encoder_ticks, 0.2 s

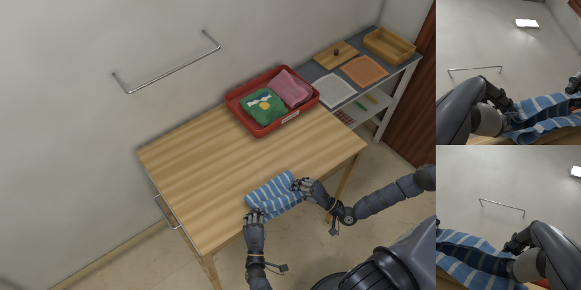R joints 34 20 -95 77 -94 -67 147, 506 47 856, 79 53 -30, 34 1 94, 0, tips 15 43 122, 22 58 126, 4 57 126, -13 56 122, -29 57 109. L joints -4 34 -25 76 9 54 37, 491 207 855, 70 -67 -25, -35 -1 -94, 0, tips 9 -48 121, 21 -53 124, 3 -61 127, -12 -55 121, -28 -57 109. Torso joints 748. Base. Camera 43 551 2099, 53 -24 -81, -51 -86 -8
2429,2274,964,2921,982,1281,3722,0,15,43,122,22,58,126,4,57,126,-13,56,122,-29,57,109,2007,2433,1758,2915,2153,2661,2465,0,9,-48,121,21,-53,124,3,-61,127,-12,-55,121,-28,-57,109,748,0,0,2048

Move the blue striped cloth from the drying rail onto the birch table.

2432,2275,963,2921,981,1280,3722,17,15,28,125,21,62,125,4,63,125,-13,62,122,-28,64,109,2008,2432,1758,2914,2153,2665,2464,19,18,-25,125,20,-65,126,4,-62,125,-12,-63,122,-28,-63,109,748,0,0,2048
